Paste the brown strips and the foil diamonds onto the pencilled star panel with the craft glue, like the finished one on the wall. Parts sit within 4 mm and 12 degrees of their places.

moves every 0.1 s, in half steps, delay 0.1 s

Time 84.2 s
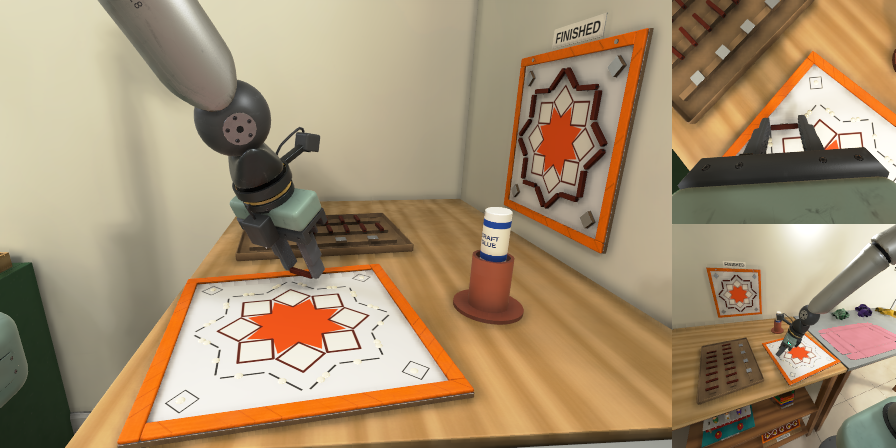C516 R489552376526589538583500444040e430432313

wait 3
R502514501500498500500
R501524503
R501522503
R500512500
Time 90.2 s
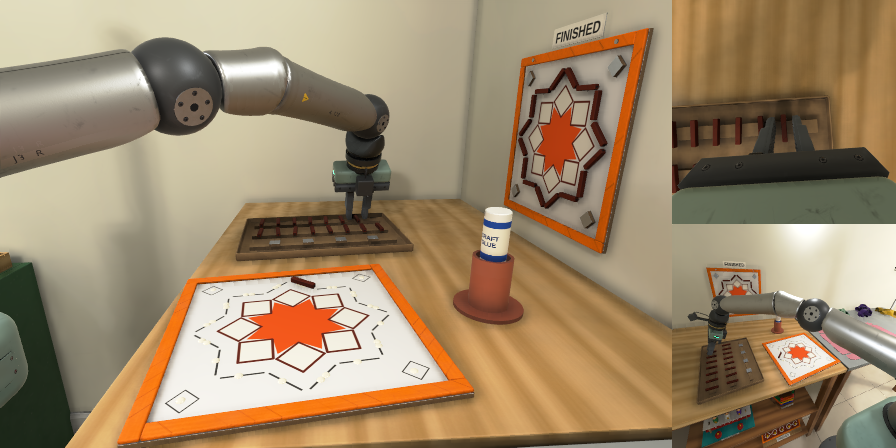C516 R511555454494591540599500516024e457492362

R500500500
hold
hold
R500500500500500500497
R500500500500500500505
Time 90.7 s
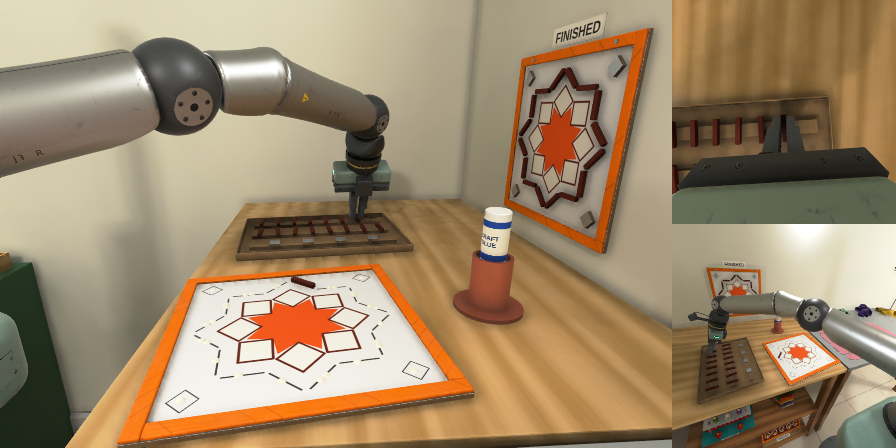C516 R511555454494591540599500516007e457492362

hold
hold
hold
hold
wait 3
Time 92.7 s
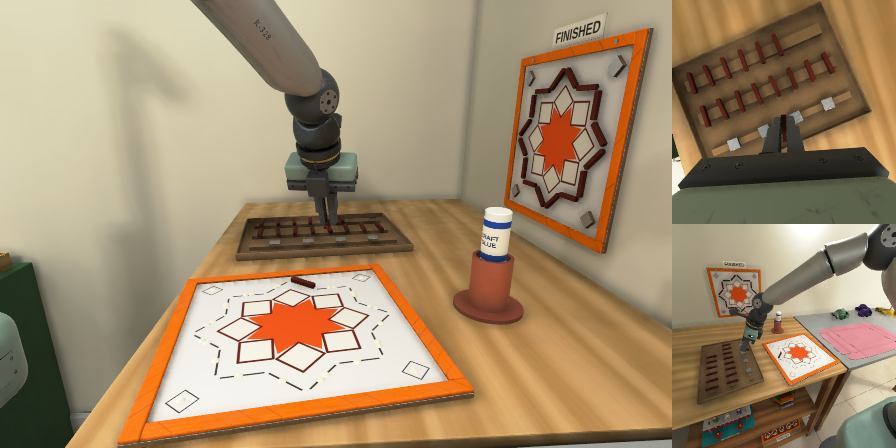C516 R496547414509591540598500479007e445447332

R461506404497528501500
R462508402500528500500
R462508402500526500500
R462512406499526502500
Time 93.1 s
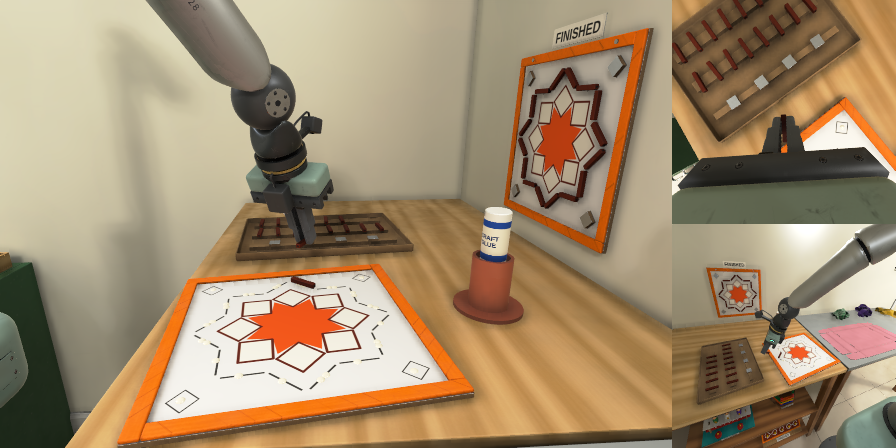C516 R487548393518591537591500458007e433435322

R469516419499522502500
R476516438498516499500
R483516461498510499500
R492514479
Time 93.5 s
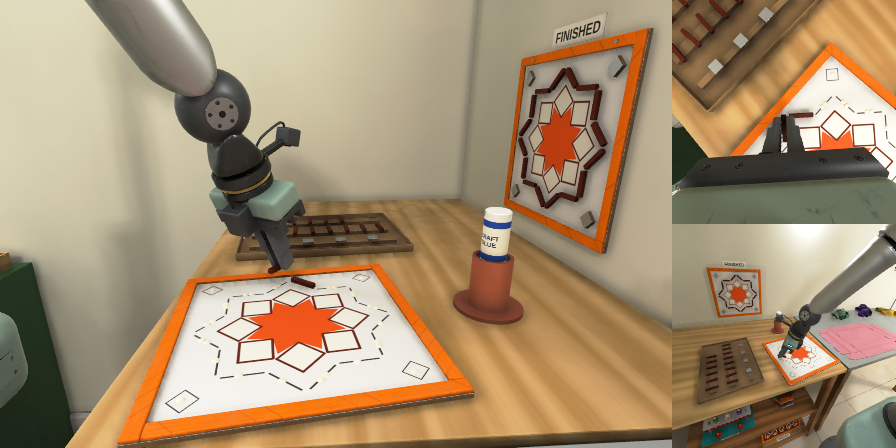C516 R481551377523591534584500445007e425430315

R499508491500502500500
R499502497
hold
hold
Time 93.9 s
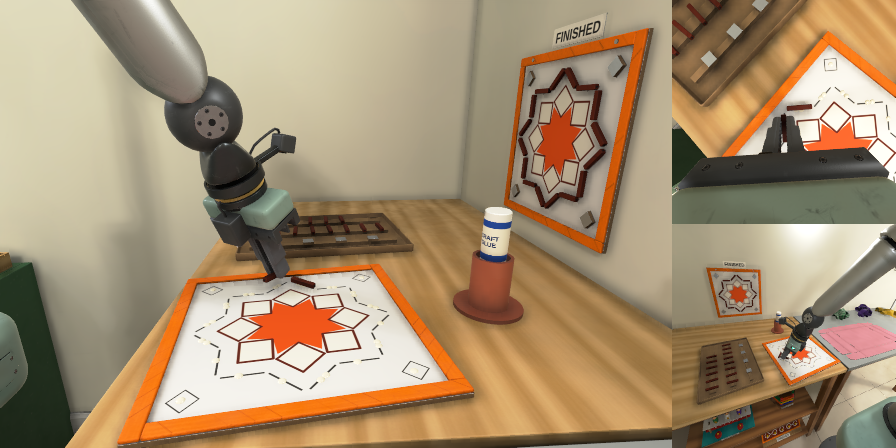C516 R480552375523591534583499444007e424429315

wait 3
R501512503499500502500
R501524503
R501522503
R500512500
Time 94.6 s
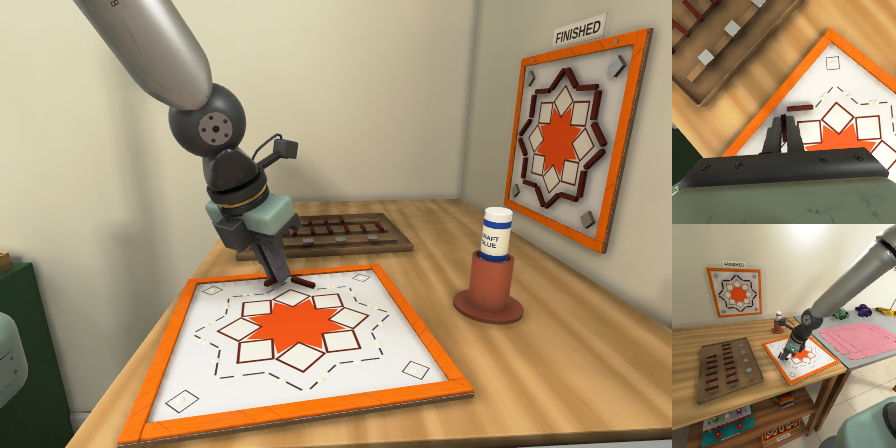C516 R481555375522592533583500444007e427431316

hold
hold
R500500500500500500511
hold
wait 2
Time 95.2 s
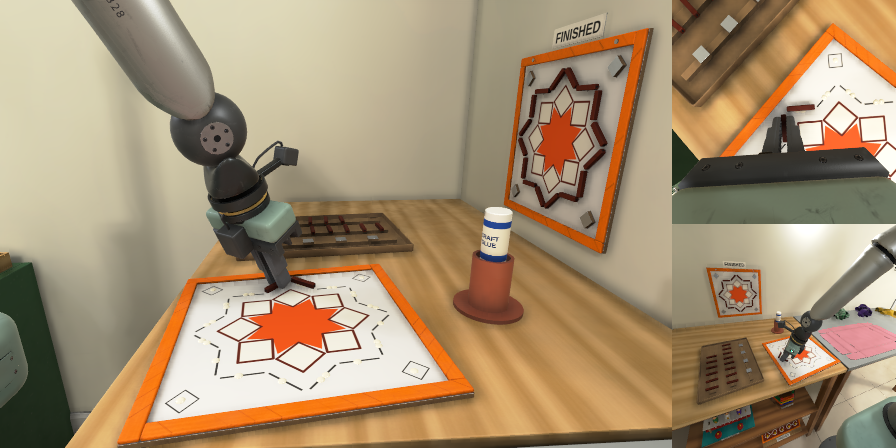C516 R481556375523592533583500444007e428431316

hold
hold
R500498500
R500488500
R503474505500500500506
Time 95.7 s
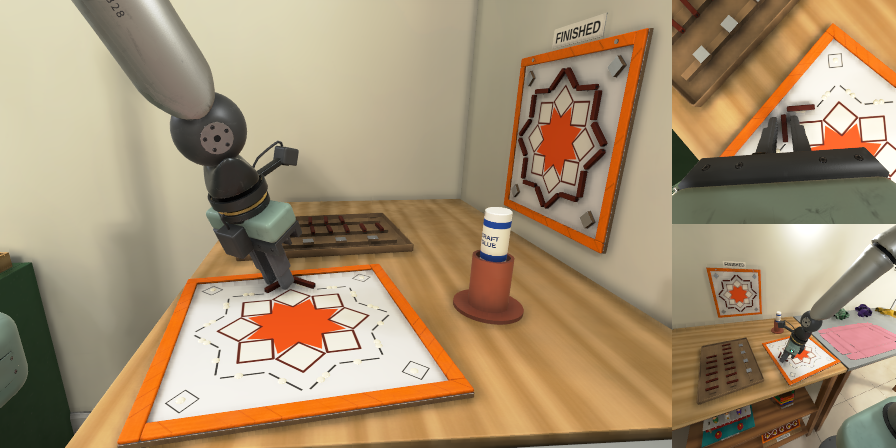C516 R481556375523592533583500444018e428431316

R517470524500494500500
R532472550498486499500
R545478571497478501500
R553480584497470501500
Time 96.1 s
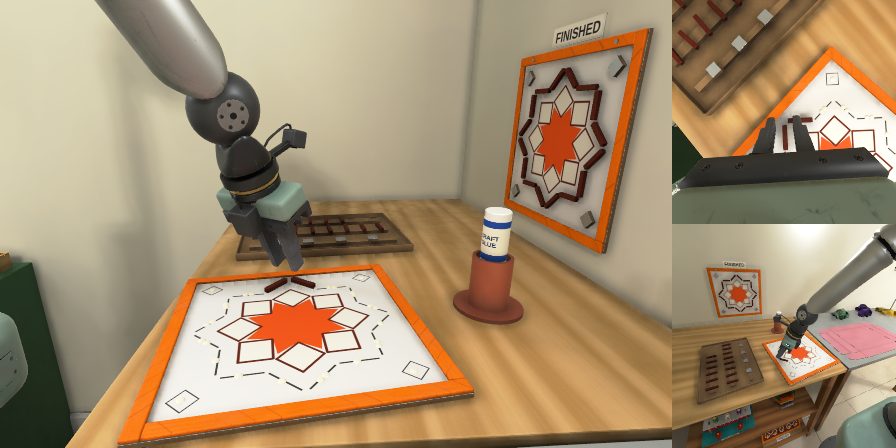C516 R484550380521592534586500448024e427431317

R560488588497468503500
R558492590495468503500
R558494590496466501500
R558494590498466499500
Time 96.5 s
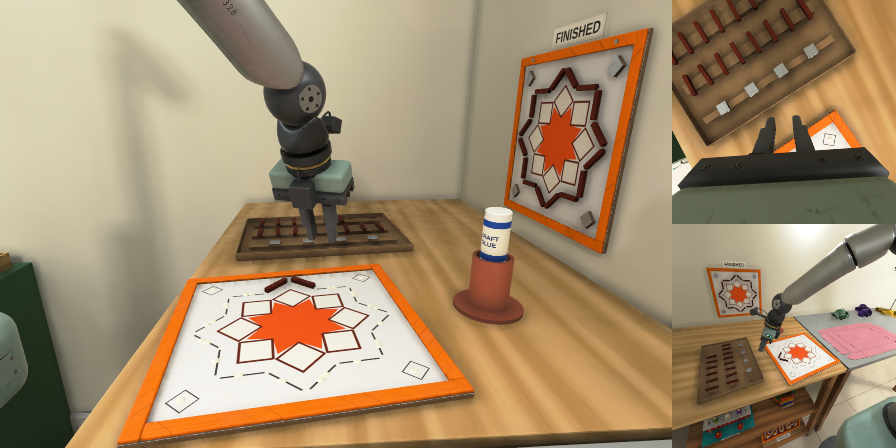C516 R497547400511593535595500470024e440441324

R560498588498468499500e555574557
R560500588496468499500
R558504588496468499500
R556506583498470499500
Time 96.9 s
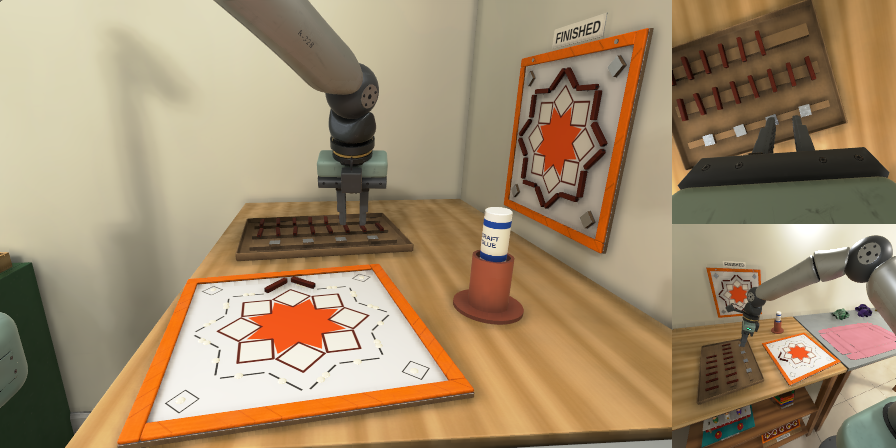C516 R509547419501594533600500495024e453458337

R549510570498476499500
R541514557499480497500
R528512538501488498500
R516510522501494498500
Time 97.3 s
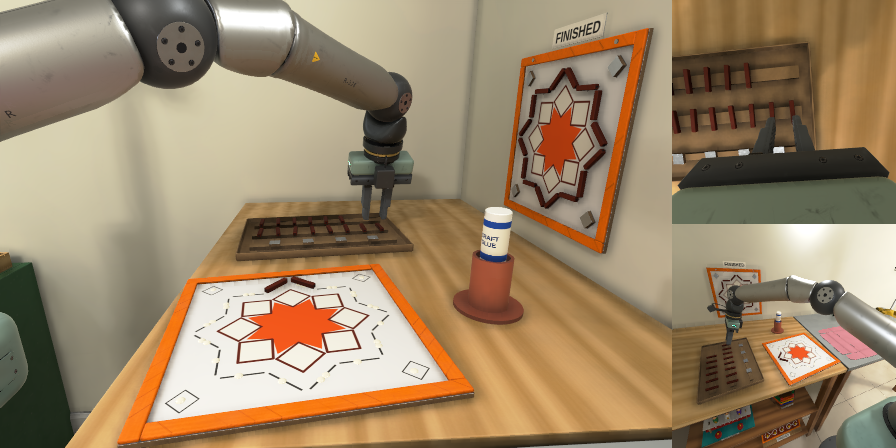C516 R520549435494595530599501516024e460483353

R510506509
hold
hold
hold
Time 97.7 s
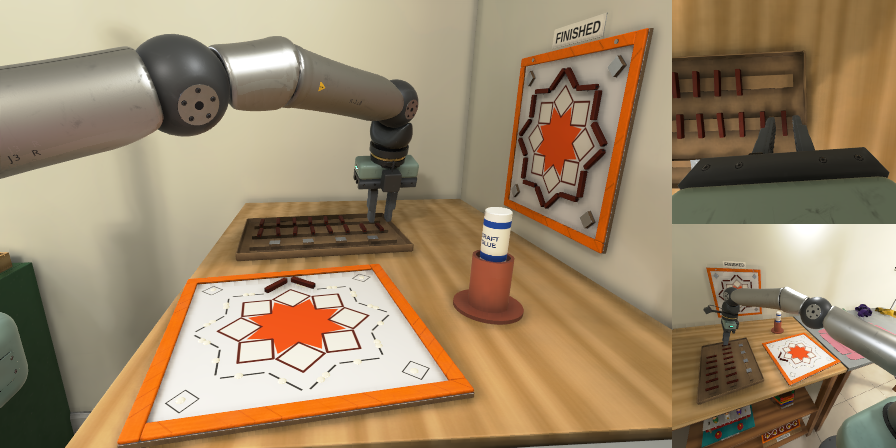C516 R522552438494595530598500518024e460492357

hold
hold
hold
R499512502
R499522502
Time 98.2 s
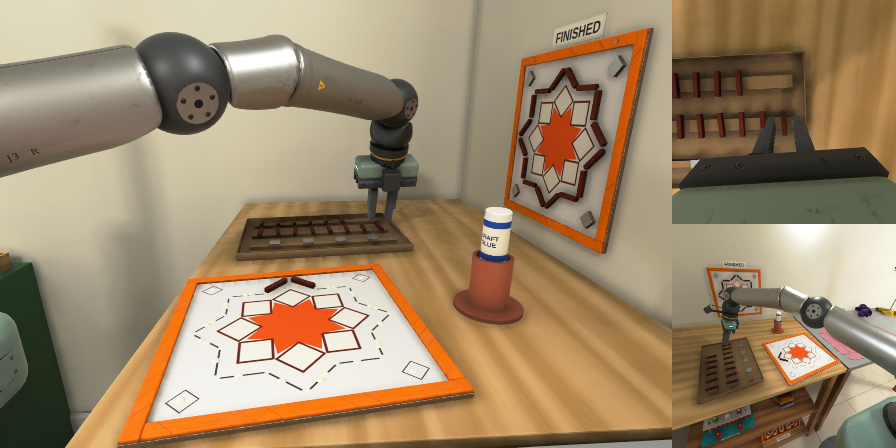C516 R522551438495595531598500518024e460491357

R499518502
R500508500
hold
hold
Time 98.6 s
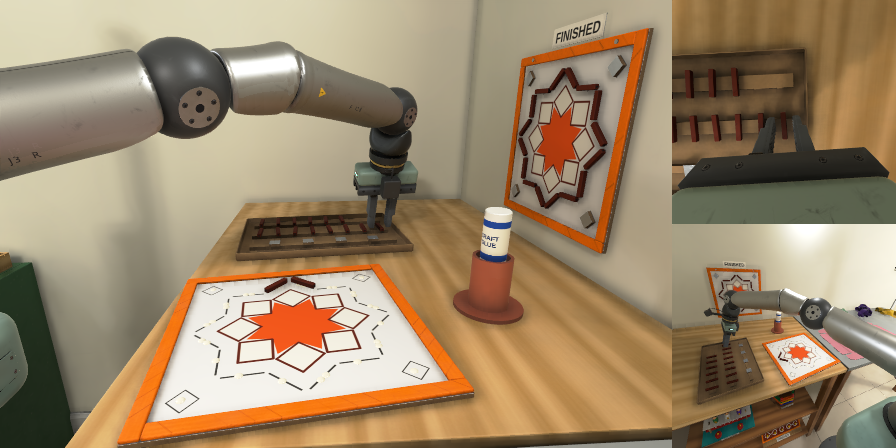C516 R522555438494595530598500518024e460492357

R500500500500500500482
hold
hold
hold
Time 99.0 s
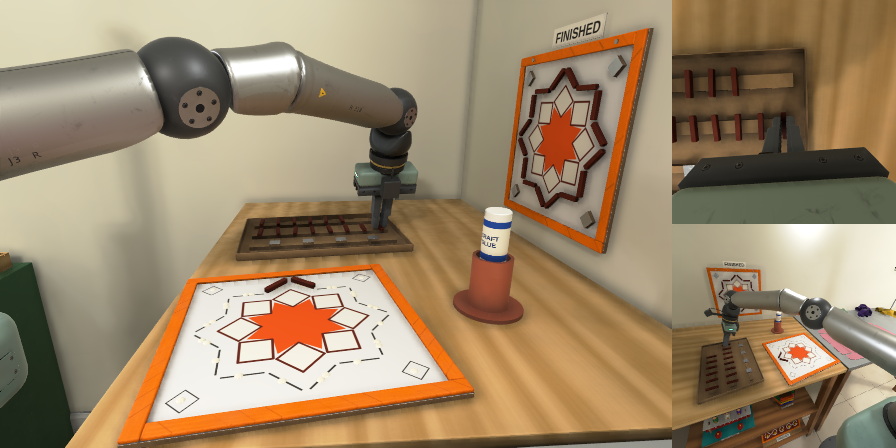C516 R522555438494595530598500518007e460492357

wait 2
R500488500
R499476496
R493472475
R487474448
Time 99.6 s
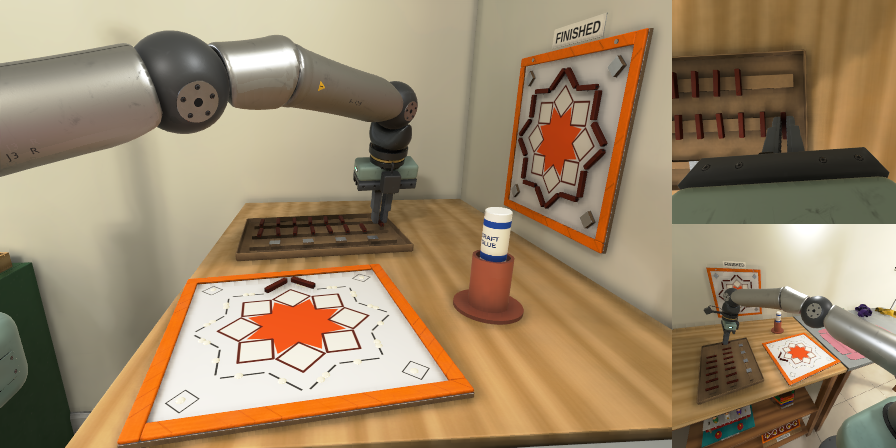C516 R521552437494595530598500518007e460491357

R483476421
R479484407
R477490400
R477494400
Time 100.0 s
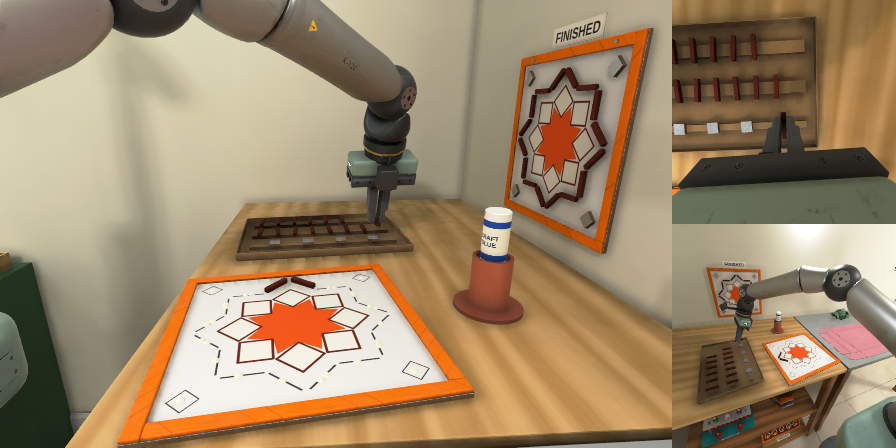C516 R518547419495595531598499518007e460470341

R476498402
R476500402
R476504402
R476506402
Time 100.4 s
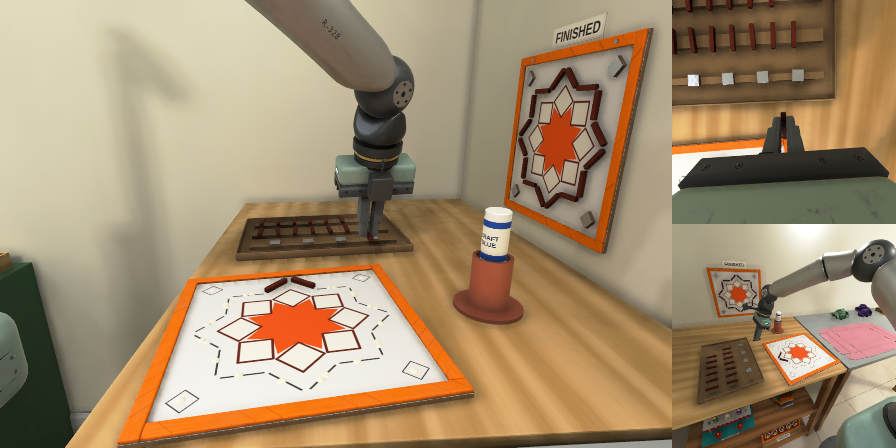C516 R513547397495595531598499518007e456455324

R476508402
R478512405
R483516421
R487518441
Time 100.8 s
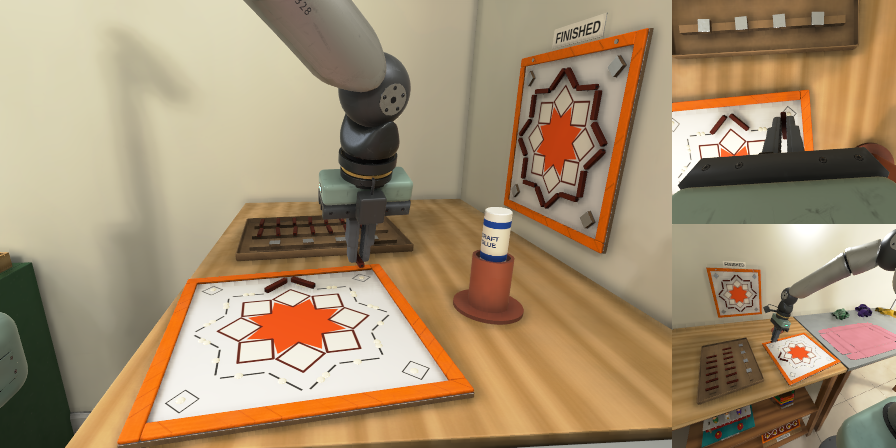C516 R508549376495595531598500518007e451447311

R491518463
R496514480
hold
R499502497
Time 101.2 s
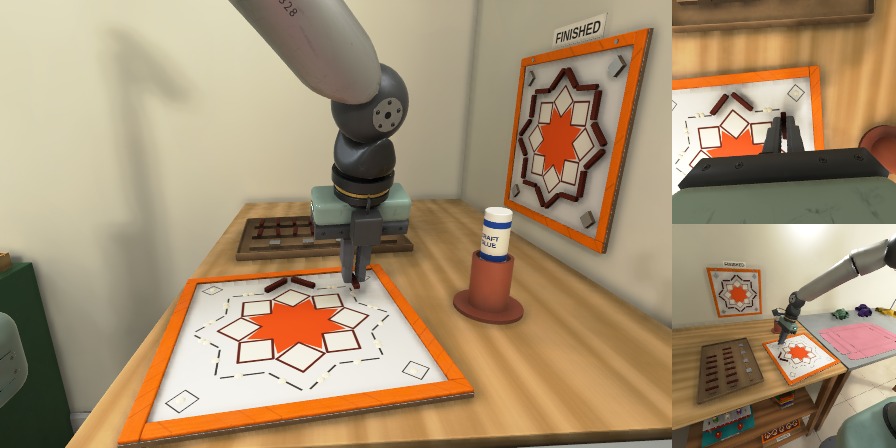C516 R506552369495595531598500518007e450446305

hold
R500500500500498500500
hold
hold
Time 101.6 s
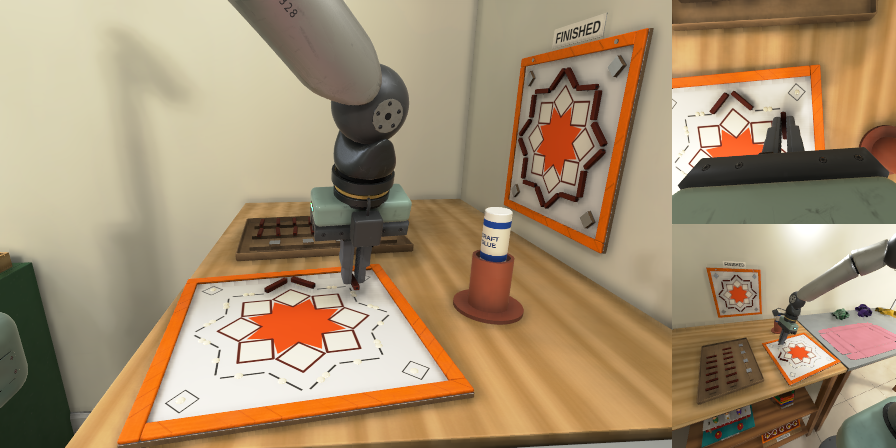C516 R506552369494595531598500519007e450446305

hold
R500512500
R503524499498500499500
R503522499
R500512500
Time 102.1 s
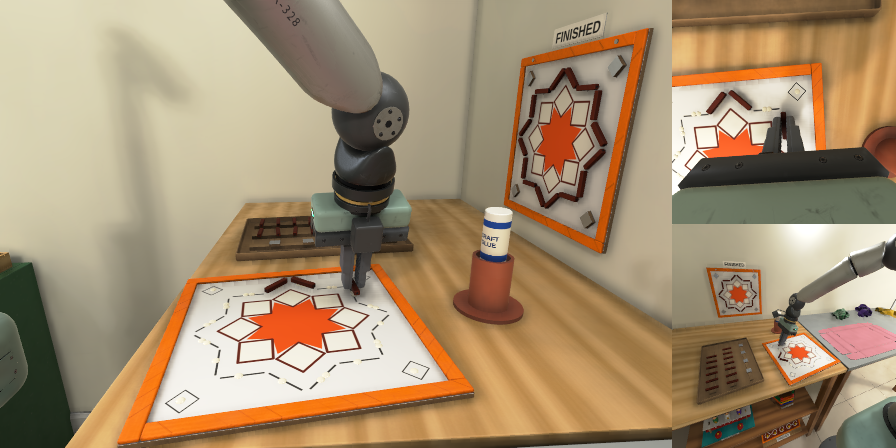C516 R506555369494595530598500519007e452447306

hold
R500504500
hold
hold
R500500500
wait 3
R500500500500500500511
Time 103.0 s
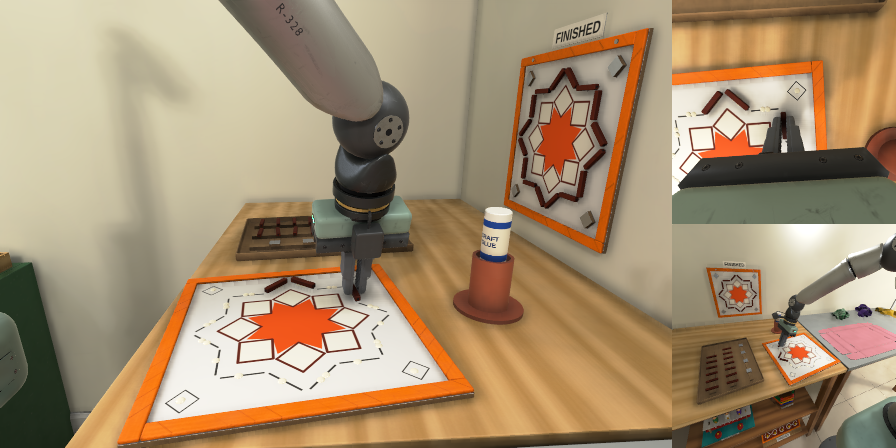C516 R506556369494595530598500519007e452447306

hold
hold
hold
R500496500
R500484500
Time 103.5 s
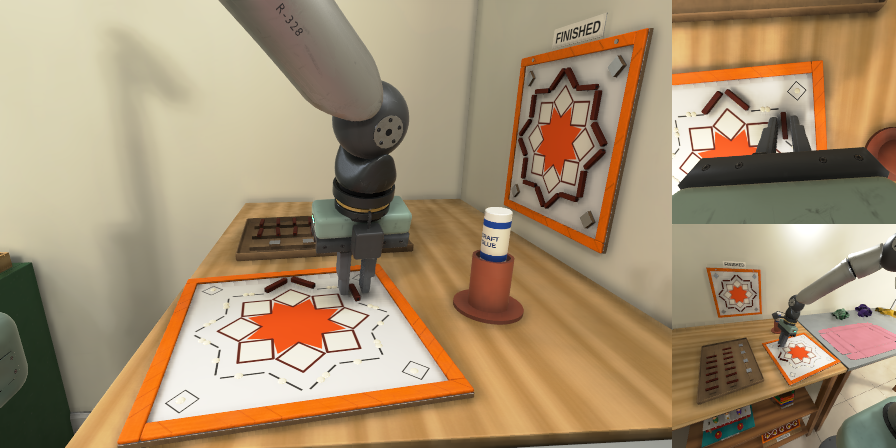C516 R506556369494595530598500519018e452447306

R499476510500500500506
R497474537
R497476564
R498480585498500499500
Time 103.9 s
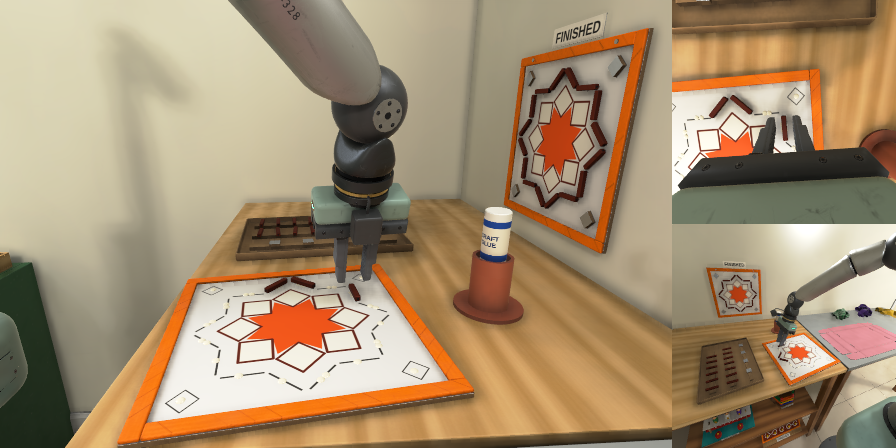C516 R506552372494595530598500519024e451446307

R497484596496502501500
R495488601496502501500
R496492599496502499500
R495494601496502499500
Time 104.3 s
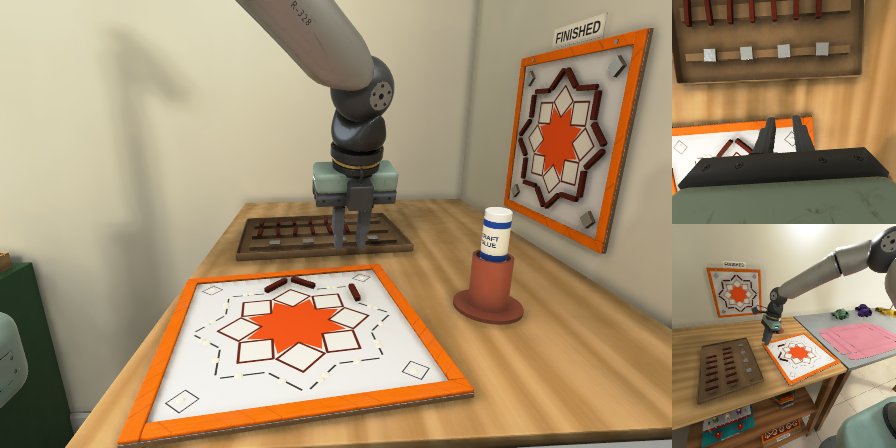C516 R505548393494596527598501518024e452449320

R495496601496502499500
R498498600496502499500
R496500599496502499500
R496502599497502497500
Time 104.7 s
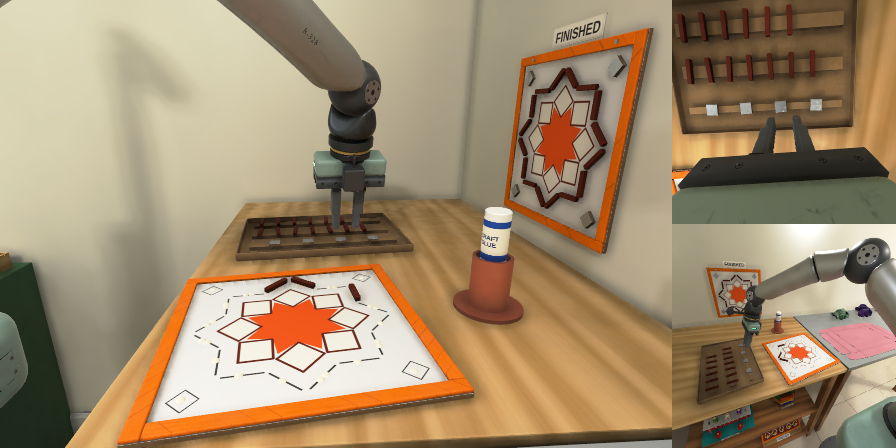C516 R504547415495597524599501517024e453457336

R495504601499502497500
R495508601498502499500
R498512594496502499500
R499514577498502499500
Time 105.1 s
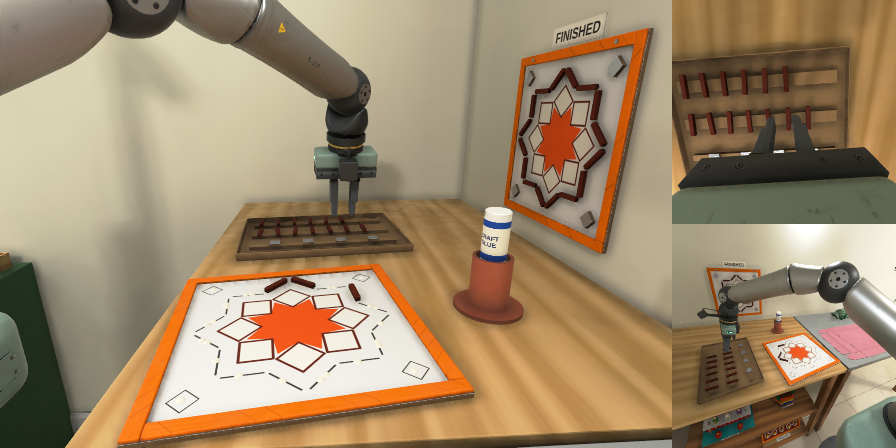C516 R503548437496597522599500516024e452471354

R499514556
R500512534500502500500
R499510516
R501504504501500498500
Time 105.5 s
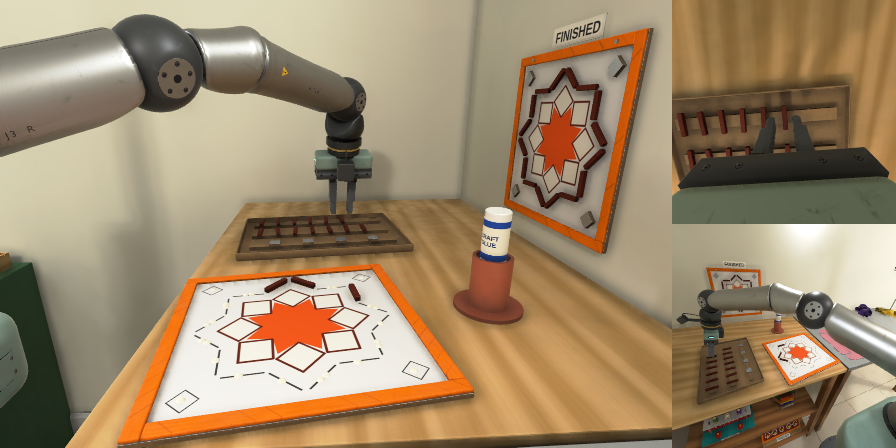C516 R503551450496598520599501514024e450487366

hold
hold
hold
hold
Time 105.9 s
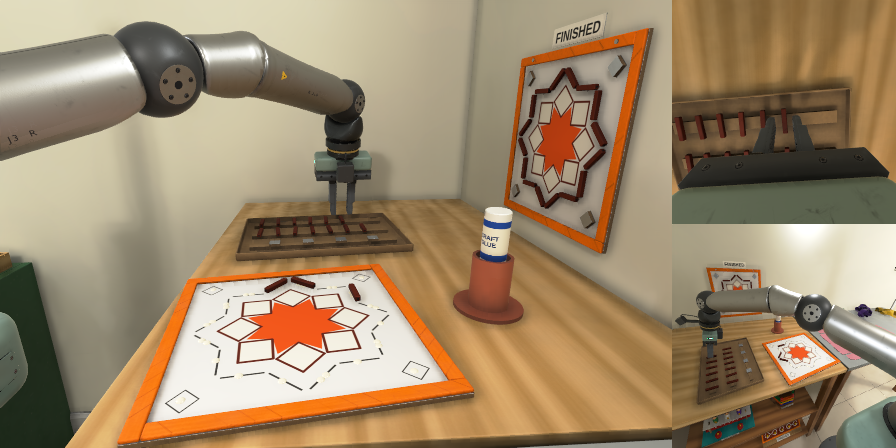C516 R503552451497598521599500514024e450487367

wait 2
R501512503
R501522504
R499520502
R500508500
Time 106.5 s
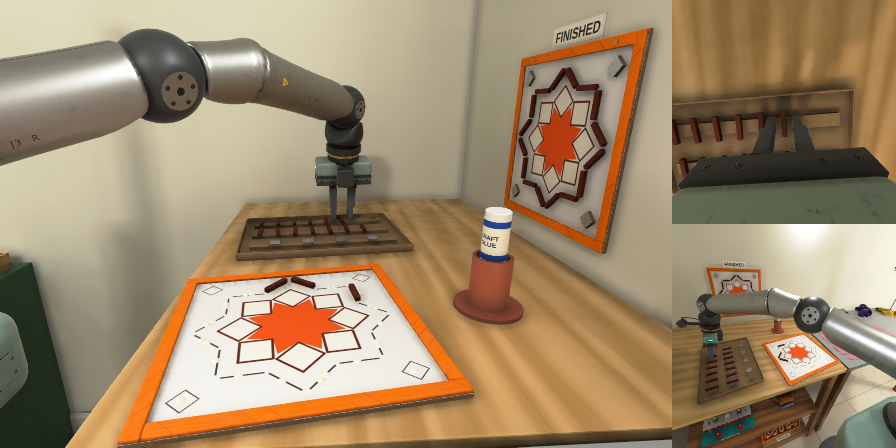C516 R503555452497598521599500514024e450489367

hold
R500500500500500500483
R500500500
hold
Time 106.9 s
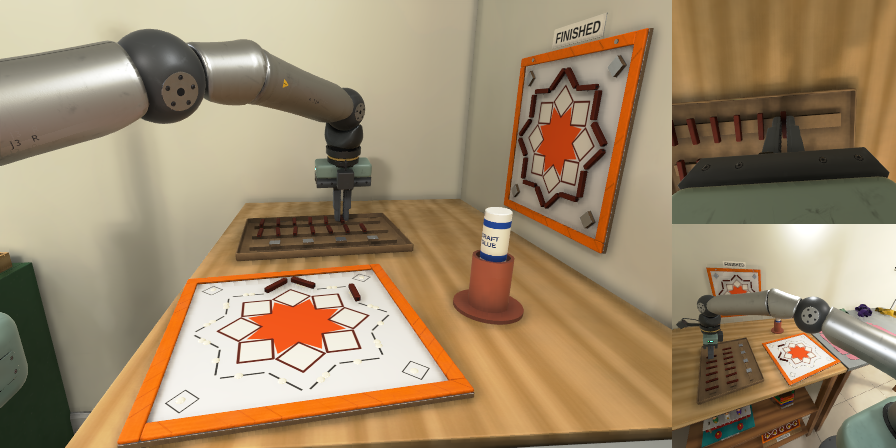C516 R503555451497598521599500514007e450489367

hold
R500500500500500500497
R500500500500500500505
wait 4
R500488500
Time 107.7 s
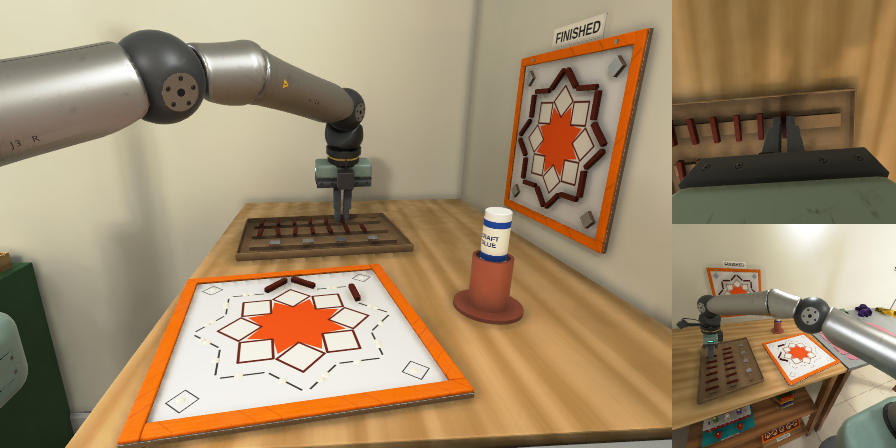C516 R503555451497598521599500514007e450489367

R497476497
R489472476
R480476445500498500500
R469478419
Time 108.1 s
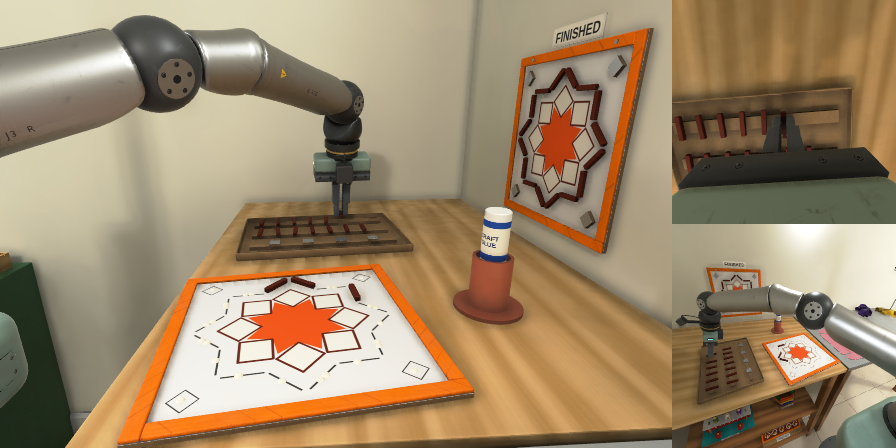C516 R502551449497598521599500514007e450483365

R461486406
R458492401497498501500
R458494401
R458496401
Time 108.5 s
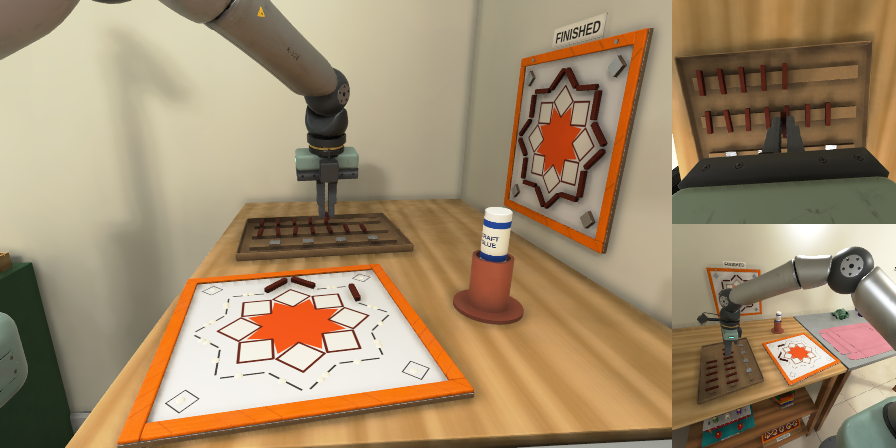C516 R494548430498598521599499515007e448459347

R458498401499498502500
R458500401
R460500401499498502500
R459502403
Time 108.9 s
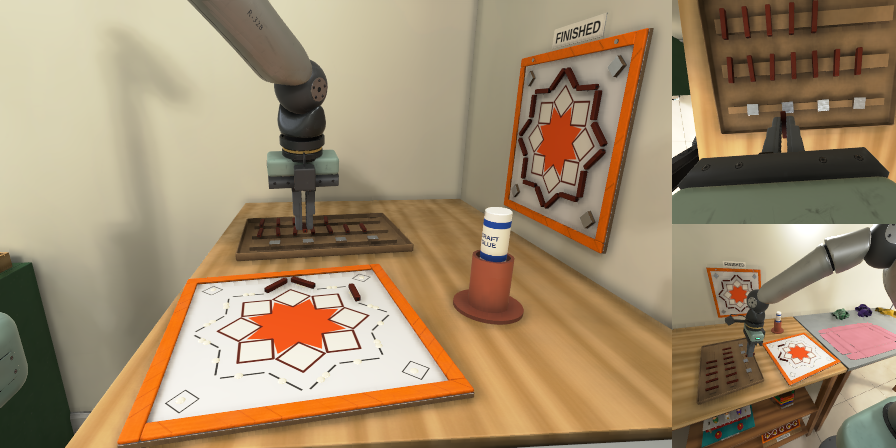C516 R485547408497598521599500516007e442444332

R460504401497498501500
R460504401498496499500
R460506401
R459508403499498502500
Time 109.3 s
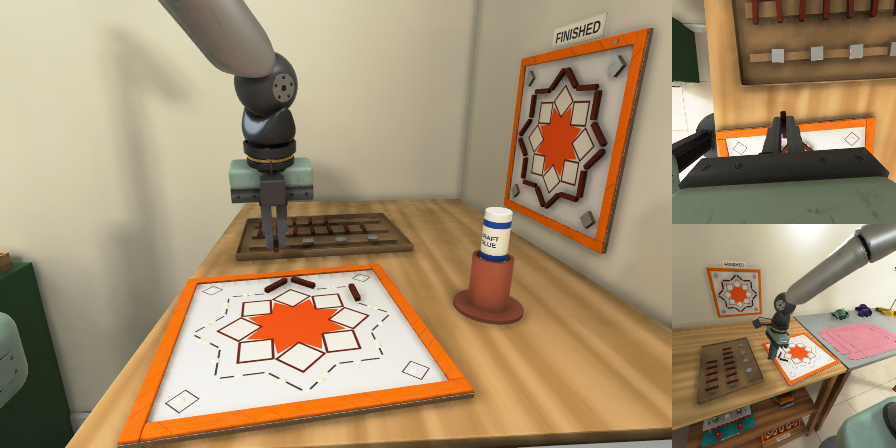C516 R476548386497598520598499518007e433434319

R462512406499498502500
R466514420
R475516440
R485514462
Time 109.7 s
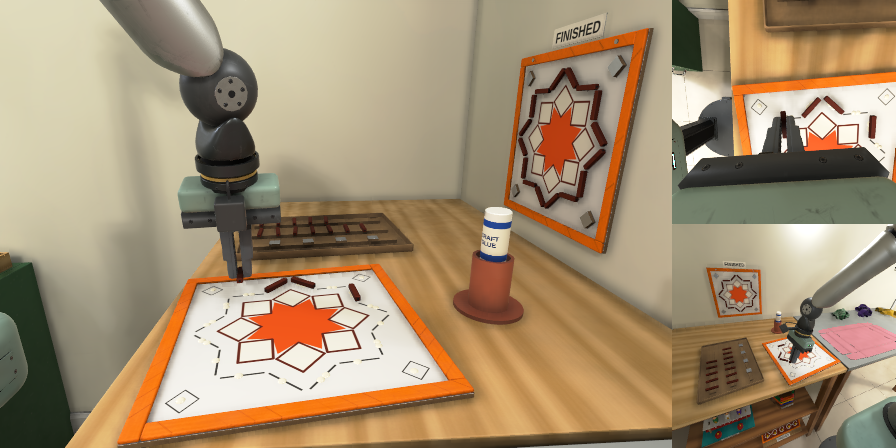C516 R468550366496598521598500519007e424429309

R492512479
R496508492
hold
hold
